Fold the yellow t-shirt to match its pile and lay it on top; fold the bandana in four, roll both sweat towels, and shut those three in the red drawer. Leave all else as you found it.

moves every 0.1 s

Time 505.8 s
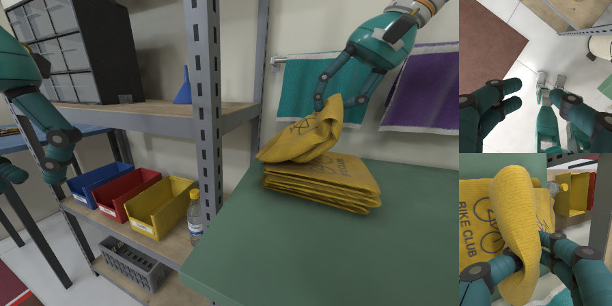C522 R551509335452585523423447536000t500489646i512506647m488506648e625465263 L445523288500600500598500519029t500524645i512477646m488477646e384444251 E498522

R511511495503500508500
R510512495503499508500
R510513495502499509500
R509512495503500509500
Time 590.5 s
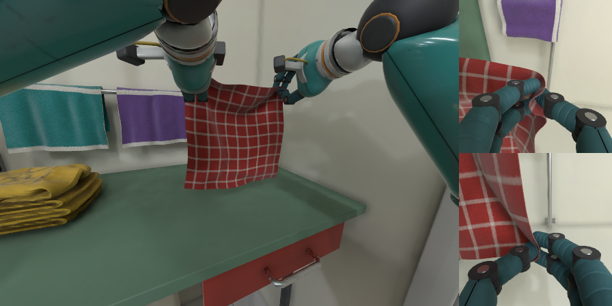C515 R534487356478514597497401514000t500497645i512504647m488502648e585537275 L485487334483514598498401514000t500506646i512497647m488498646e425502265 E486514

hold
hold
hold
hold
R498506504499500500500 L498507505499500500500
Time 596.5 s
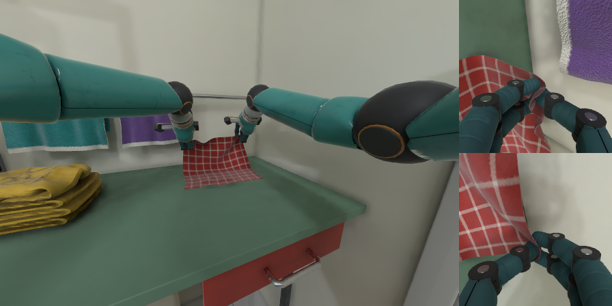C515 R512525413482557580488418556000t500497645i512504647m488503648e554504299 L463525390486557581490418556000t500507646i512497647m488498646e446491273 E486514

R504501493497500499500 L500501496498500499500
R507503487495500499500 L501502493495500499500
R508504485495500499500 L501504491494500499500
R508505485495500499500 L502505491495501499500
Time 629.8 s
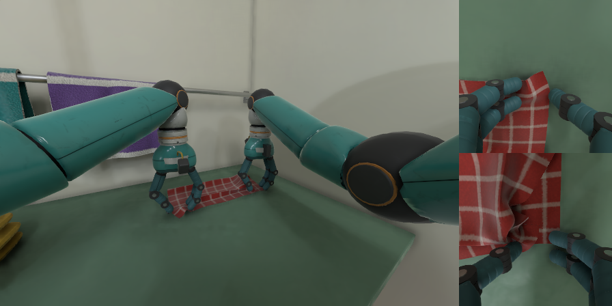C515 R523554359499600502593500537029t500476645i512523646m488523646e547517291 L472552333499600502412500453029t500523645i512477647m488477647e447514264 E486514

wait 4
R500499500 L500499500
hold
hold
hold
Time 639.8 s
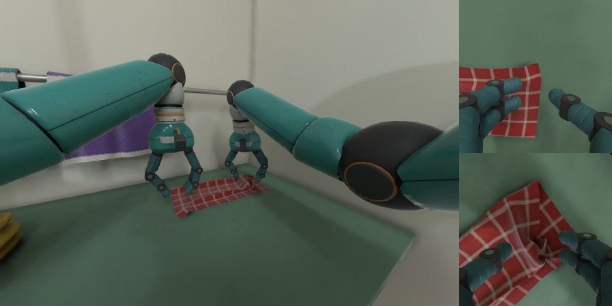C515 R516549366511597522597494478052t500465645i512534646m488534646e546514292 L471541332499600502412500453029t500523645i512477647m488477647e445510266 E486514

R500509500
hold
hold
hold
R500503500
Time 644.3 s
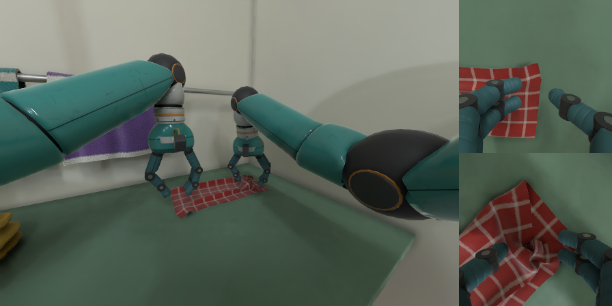C515 R518552366511597522596496471054t500462645i512533646m488533646e547516291 L471541332499600502412500453029t500523645i512477647m488477647e445510266 E486514

R498500502
R498501502500502500500
R498500502500503501500
R498500502500503501500i500501500
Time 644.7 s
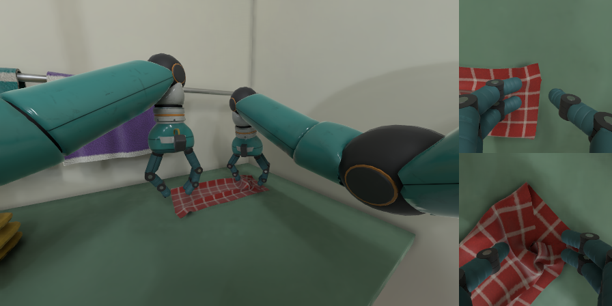C515 R518552367511597522595497468057t500462645i512536646m488536646e546515292 L471541332499600502412500453029t500523645i512477647m488477647e445510266 E486514

hold
hold
hold
R500502500
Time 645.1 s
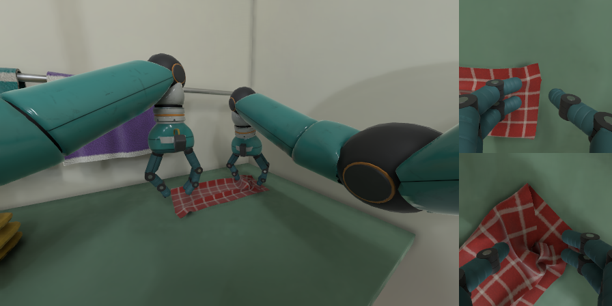C515 R517552368511597522594497467057t500462645i512537646m488536646e546515292 L471541332499600502412500453029t500523645i512477647m488477647e445510266 E486514

R500505500
R500506500
R500505500
R500505500
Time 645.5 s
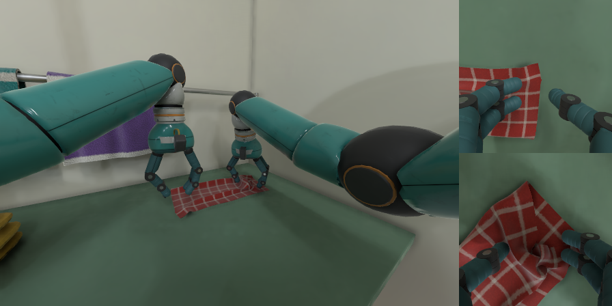C515 R517554368511597522594497467057t500462645i512537646m488536646e546516291 L471541332499600502412500453029t500523645i512477647m488477647e445510266 E486514

R500505500
R500503500
hold
hold
R501502499t500492500i500509500m500510501
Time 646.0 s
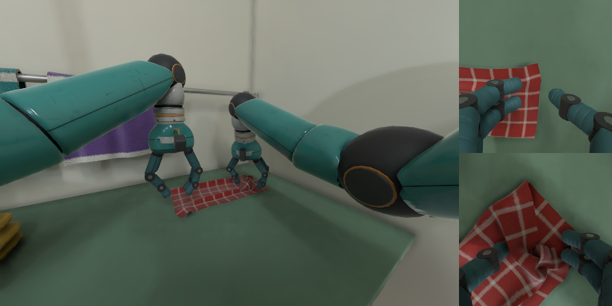C514 R517555368511597522594497467057t500462645i512537646m488536646e545516291 L471541332499600502412500453029t500523645i512477647m488477647e445510266 E486514

R503502499t500485500i500515500m500520500
R504503499m500522500
R504503499i500508500m500518499
R504503499m500511499
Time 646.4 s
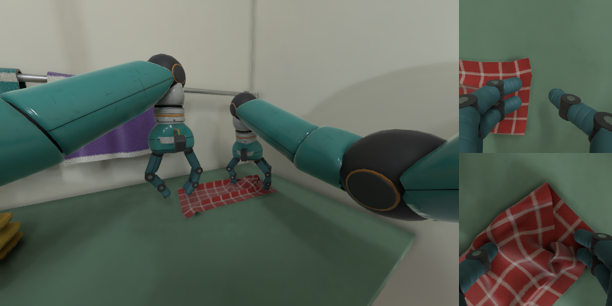C514 R518555367511597522594497467088t500448645i512551647m488556646e546517291 L471541332499600501412500453029t500523645i512477647m488477647e445510266 E486514

R504502499
R503502498t500499500m500502500
R503502499m500499500
R504502499m500497500
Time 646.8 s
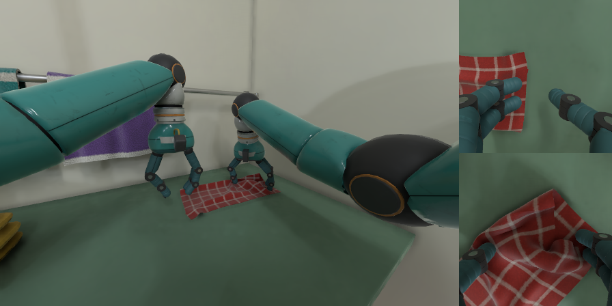C514 R519555367511597522594497467093t500447645i512552647m488561646e547518291 L471541332499600502412500453029t500523645i512477647m488477647e445510266 E486514

R504502499t500504500i500498500m500497501
R504502499t500508500i500495500m500494501
R504502499t500512500i500492500m500492502
Rm500493501
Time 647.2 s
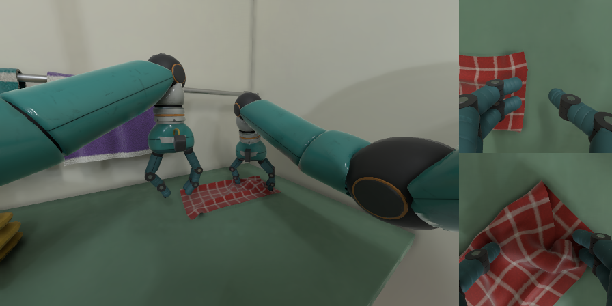C514 R521555366511597522594497467081t500453645i512547647m488555646e548518291 L471541332499600502412500453029t500523645i512477647m488477647e445510266 E486514

Rt500505500
R500503500t500500501i500499500
Rt500499500
Rt500498500m500497500
R500502500t500503500i500497500m500493501
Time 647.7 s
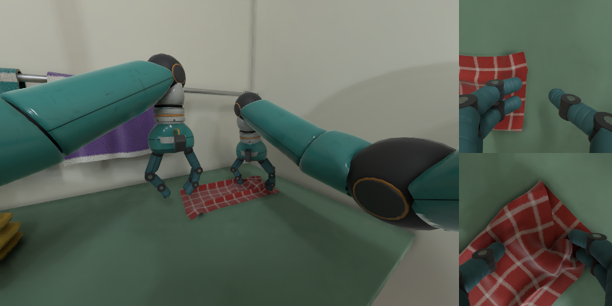C514 R521555366511597522594497466075t500457646i512544647m488554646e548518291 L471541332499600502412500453029t500523645i512477647m488477647e445510266 E486514

R500496500t500511499i500491499m500487500
R501489499t500520497i500484499m500481500
R502484499t500523494i500480497m500478498
R502484499500499500500t500493501i500502501m500496500
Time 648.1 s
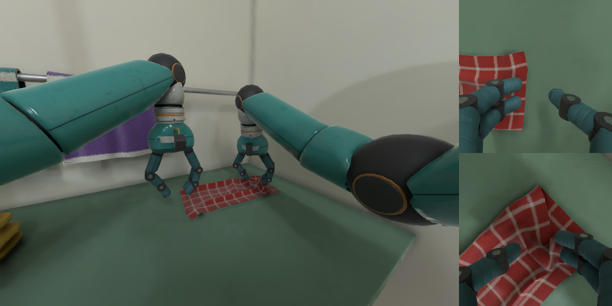C515 R521550366511597522594497467035t500478642i512527645m488533646e548518291 L471541332499600502412500453029t500523645i512477647m488477647e445510266 E486514

R502487499499494501500i500509501
R502491500498491501500
R502497500498494500500
hold
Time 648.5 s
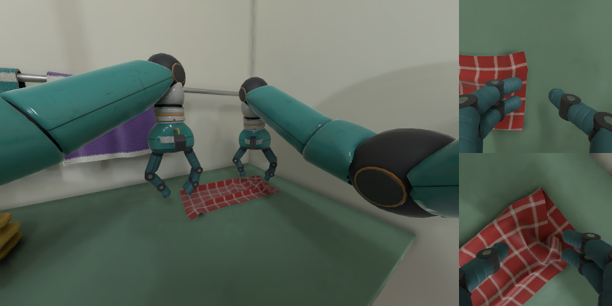C515 R522547366508598521597497475059t500461646i512538646m488538647e550516292 L471541332499600502412500453029t500523645i512477647m488477647e445510266 E486514

hold
R500500500500499500500m500501500
R499499499499492499500t500491500i500509500m500509500 L498498499502500501500
R498497499498485499500t500488500i500512500m500512500 L496496498503501501500e489501499
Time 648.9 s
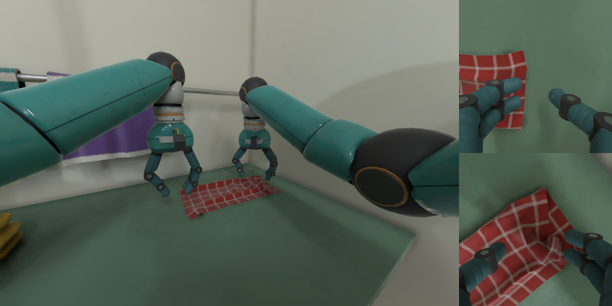C515 R522547366507598520599496484069t500456646i512542647m488542647e550516292 L471540332498600503411500454029t500523645i512477647m488477647e445510266 E486514

R497496499498482499500 L495495497503501501500e485500499
R497497499498481498500 L495496497503501501500e488500498
R497498498498481498500 L496497497503501501500e490502498
R497496499498481499500 L496496498503501502500e490502498
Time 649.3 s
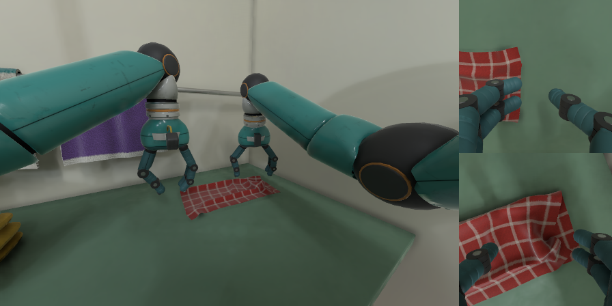C515 R520545365504598519599494512083t500449646i512549646m488549647e552515293 L469538331497600508411501455029t500523645i512477647m488477647e439511265 E486514

R497498498497481498500 L495497497503501502500e491502498
R497497499498481498500 L495496497503501501500e491502497
R497496499498481499500 L495495498503501501500e492501497
R498499498497481499500 L495497498503501501500e492502498
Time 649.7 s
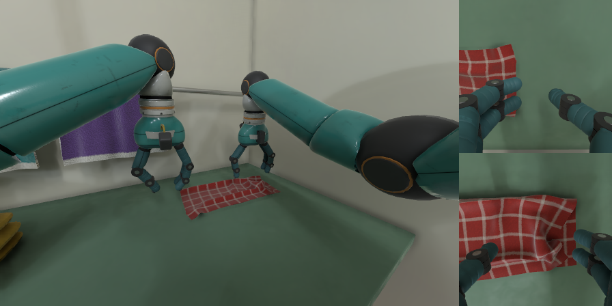C515 R519544364501599516591493540083t500449646i512550646m488549647e553513295 L467537329494599513410501457029t500523645i512477647m488477647e436511264 E486514

R497497499498481498500 L495496498503501502500e492501498
R497497499498482498500 L496497498503501502500e492501498
R497498499498482499500 L495496498503501501500e491500498
R497499499498481499500 L495496498503501501500e489499497
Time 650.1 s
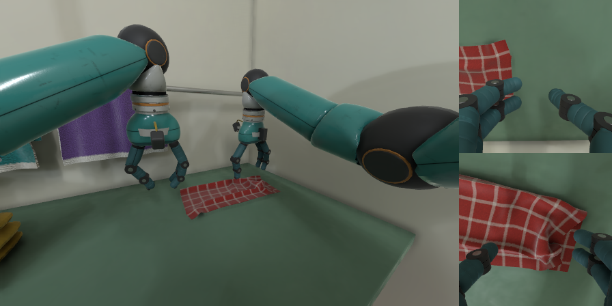C515 R518543364499599513576493565083t500449646i512550646m488549647e554511296 L465535328492598518409501458029t500523645i512477647m488477647e432512263 E486514

R497498499498481498500 L495496498503501501500e489498498
R497498499498481498500 L495496498503500502500e489498498
R497499499497482499500 L495497498503501502500e489497498
R497498499497482499500 L495496498504501501500e488496497
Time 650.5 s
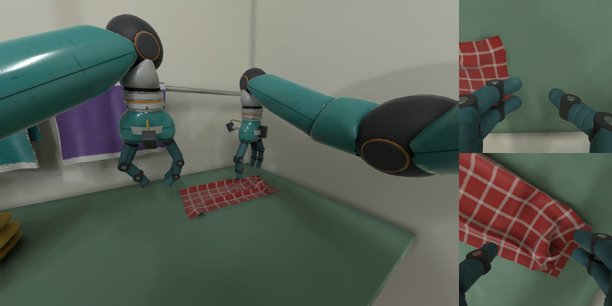C515 R516542363498600509554494584083t500449646i512550646m488549647e554508297 L462533328490597523409500459029t500523645i512477647m488477647e427511262 E486514

R497498499498481498500 L495496498504501501500e488496497
R497499499498481498500 L495497498503501501500e489497498
R496500499498481499500 L495497498503501501500e490496498
R496498499498481499500 L495496499503501502500e489495498
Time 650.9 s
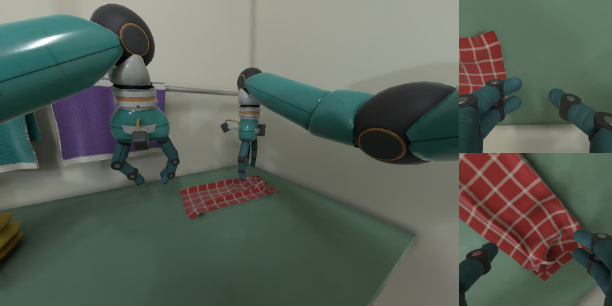C515 R515542363498600505528496596083t500449646i512550646m488549647e553504299 L460532327489595528408501461029t500523645i512477647m488477647e422509261 E486514

R497499499498482498500 L495496498503501502500e489495498
R497501498498482498500 L495498498503501501500e489496498
R496499499498481499500 L495496498503501501500e489495497
R496499499498482499500 L496497498503501501500e490494497
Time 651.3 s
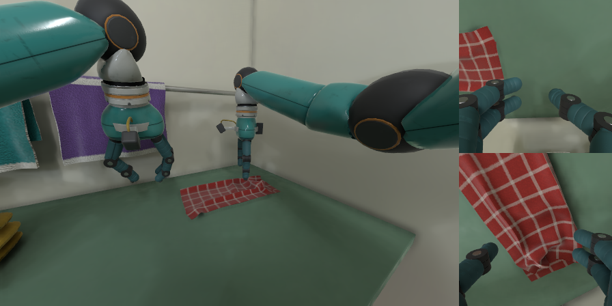C515 R513541362499600501500499600083t500449646i512550646m488549647e552501300 L458530326487594533407500462029t500523645i512477647m488477647e417507260 E486514

R498500500499489499500 L497498499
hold
hold
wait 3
L500501500
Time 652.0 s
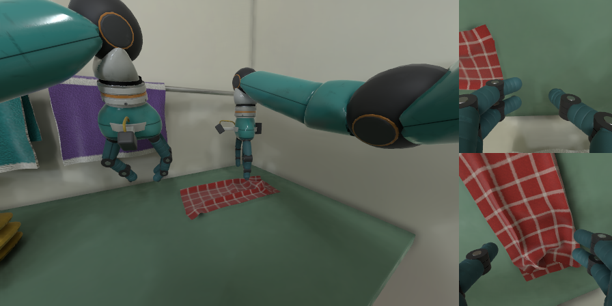C515 R513541362500600501493499600083t500449646i512550646m488549647e551500300 L457530326487593533407500462029t500523645i512477647m488477647e415506259 E486514

hold
hold
hold
R498500499499492500500 L498499499501504503500e494492500
R497500498499484499500 L496497499502508506500e487484500
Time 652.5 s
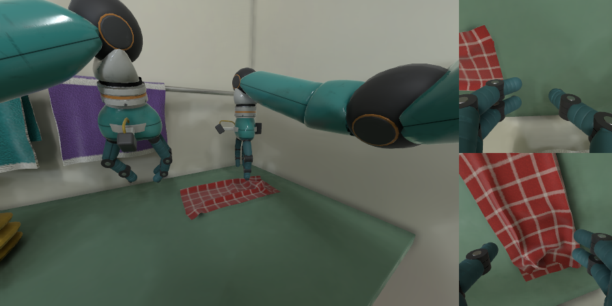C515 R513541362500600500489500599083t500449646i512550646m488549647e551499300 L457530326486593534407499465029t500523645i512477647m488477647e414505259 E486514

R496500498500481499500 L494496499501512508500e486480500
R497501498500481500500 L495497498500514509500e487480500
R497500499500481500500 L495496499500514509500e490484500
R497501499499481500500 L495497499500514510500
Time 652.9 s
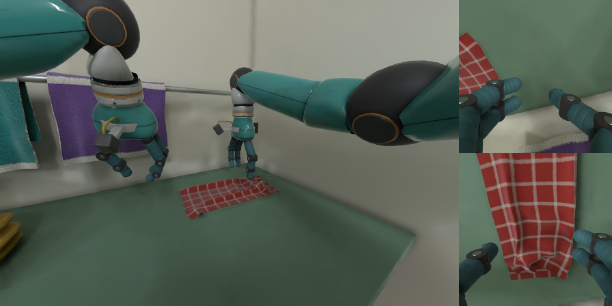C515 R511541361500600500461500592083t500449646i512550646m488549647e551499300 L455529325481590538402486483029t500523645i512477647m488477647e409497259 E486514

R496501499500481500500 L495498498501515510500
R496500499500481500500 L494497499501515509500
R496501498500481500500 L494497499500515509500
R496501499500481500500 L494497499500514510500
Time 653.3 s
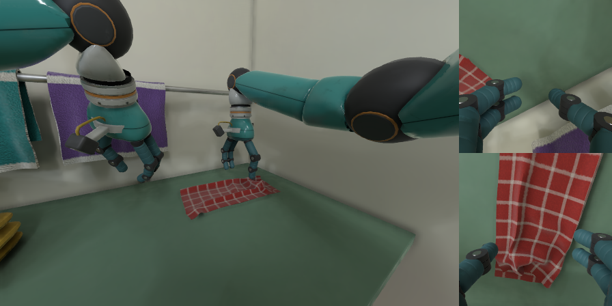C515 R509542360500600500436500577083t500449646i512550646m488549647e551498300 L452528325477587543404472505029t500523645i512477647m488477647e406494258 E486514

R497501499500481500500 L495497499500514510500
R496501498500481500500 L494497499500515510500
R496501498500481500500 L494497499501515510500
R496502499500482500500 L494498499501514509500
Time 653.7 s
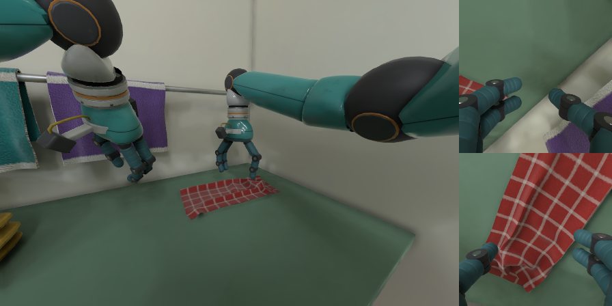C515 R508542360500600500416500555083t500449646i512550646m488549647e550498300 L449526324474583549413458525029t500523645i512477647m488477647e402490256 E486514

R496502499500482500500 L495497499500514509500
R497502498500481499500 L494497499500514510500
R497502498500481499500 L494498500501514510500
R496502499500481500500 L494498500501515510500
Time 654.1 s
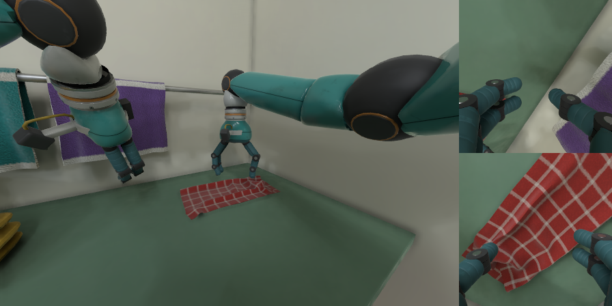C515 R506543359500600500404500529083t500449646i512550646m488549647e550497300 L447525324473579555427446543029t500523645i512477647m488477647e399487254 E486514

R496503499500481500500 L494497500500515509500
R496503498500481500500 L493497499500514509500
R496503498500481500500 L493498500500514510500
R496503499500481500500 L494498500501515510500e491498492
